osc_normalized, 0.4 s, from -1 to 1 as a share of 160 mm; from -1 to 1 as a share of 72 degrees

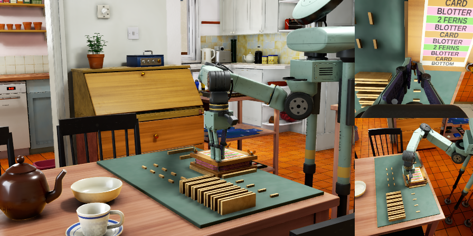R 611 239 840, 0 0 -100, -91 -41 0, 11. Base. Camera 946 1600 1199, -14 -98 -16, -99 15 -2

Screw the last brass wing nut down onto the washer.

[0.005, 0.002, -0.001, 0.003, 0.002, -0.680, 1.00, 0.000, 0.000, 0.000]
